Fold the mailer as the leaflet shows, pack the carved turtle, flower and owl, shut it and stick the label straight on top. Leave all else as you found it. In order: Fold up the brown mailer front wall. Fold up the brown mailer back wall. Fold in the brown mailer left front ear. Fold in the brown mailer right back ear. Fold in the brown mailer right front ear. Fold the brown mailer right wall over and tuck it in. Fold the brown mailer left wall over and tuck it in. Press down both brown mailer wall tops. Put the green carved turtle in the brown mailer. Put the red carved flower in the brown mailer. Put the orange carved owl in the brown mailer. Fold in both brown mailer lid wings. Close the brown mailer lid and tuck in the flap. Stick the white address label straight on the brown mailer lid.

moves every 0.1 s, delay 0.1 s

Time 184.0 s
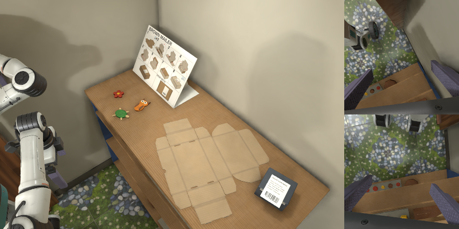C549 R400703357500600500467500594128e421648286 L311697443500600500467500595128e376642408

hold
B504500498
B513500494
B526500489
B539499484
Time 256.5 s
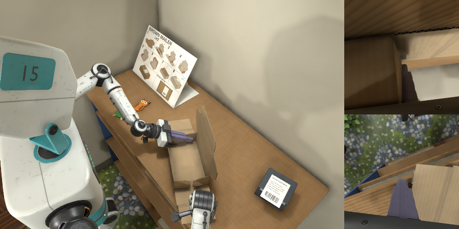C549 R524746319500600500484500599000e506683246 L524740420589545512484506599003e418677462

R499500505
R499500509
R499500511
R499499511501500500500
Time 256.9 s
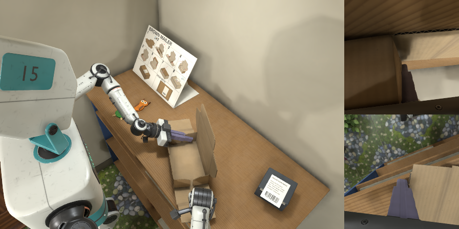C549 R523746322500600500484500599000e507684249 L524740420589545511484507598003e417677462

R499494510506500501500 L500501500501499501500
R499487511512500501500 L500501497502499501500
R498482513516500502500 L501501496502500501500
R497478516518500503500 L501501496501500501500
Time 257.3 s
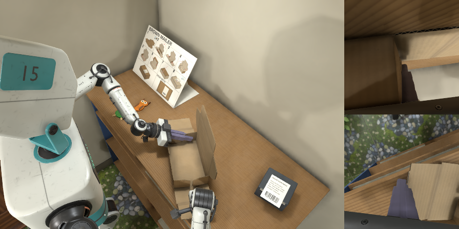C549 R523742326498599514485486598000e505682244 L524740421588545513484503599003e418677462

R497475519519500503500 L501501496501500501500
R497473522518500502500 L500501496502500501500
R497471524514500502500
R496472524509500502520
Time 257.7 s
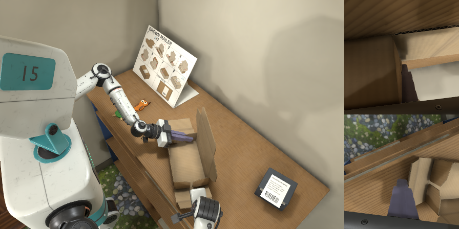C549 R521730335494592538486462591000e501679239 L524740420588545514484500599003e419677461

R497477522505500501500
R498484519502500500540
R498490518
R498494518500500500540e511500515
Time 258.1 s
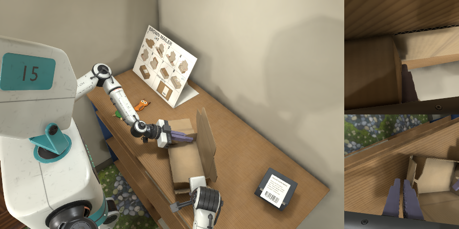C549 R520722343493591542486458590030e506680245 L524740420588545514484500599003e419677461

R498498519500500500525
R498499520500500500517
R497500520
R497501521
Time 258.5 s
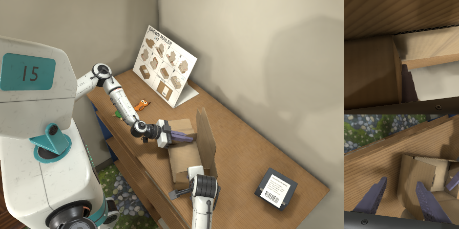C549 R518721352493591541486458590065e510681253 L524740420588545514484500599003e419677461

R497506523500500500500
R497513524498500499494
R498517521492500499500
R498517516487500498500
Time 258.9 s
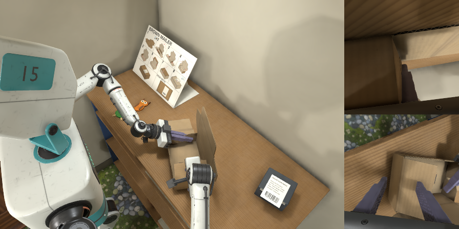C549 R517726361494593536486464592065e515684265 L524740420588545514484500599003e419677461

R499511509490500498500
hold
R501502499499500500500
hold
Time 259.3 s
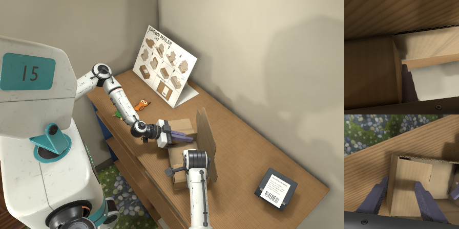C549 R517729363496596528485472595059e517683272 L524740420588545514484500599003e420677461

hold
hold
R500508502492500499493
R499516503484500498487
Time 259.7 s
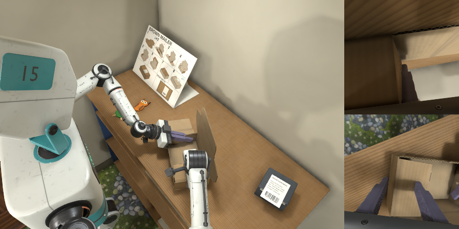C549 R517730363496597523485476596059e517683275 L524740420588545514484500599003e420677461

R499520504481500498500
R500519502483500498470
R501515496489500498500
R500512497497500499490
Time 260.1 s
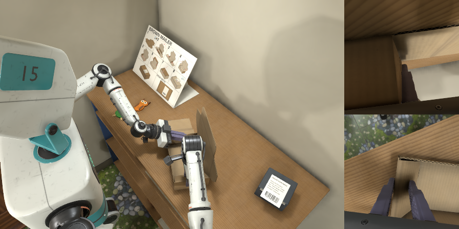C549 R517736363500600500484500599029e519682290 L524740420588545514484500599003e419677461

R501511494500500500490
R501508494501500500490
R501508494
hold
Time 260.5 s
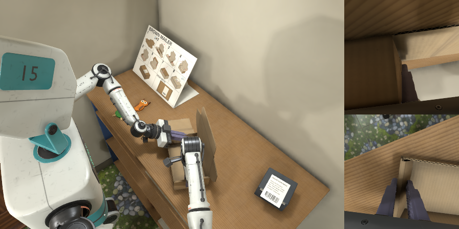C549 R517738362500600501484499599020e518683287 L523740420588545514484500599003e419677461

hold
R500508495498500500490
R501508495498500500490
R501509495498500500491
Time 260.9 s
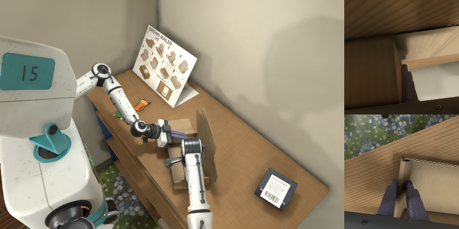C549 R517738362500600502484498599019e518683287 L523740420588546514484500599003e420677461

R501514496
R501519495
R501525495
R501530495
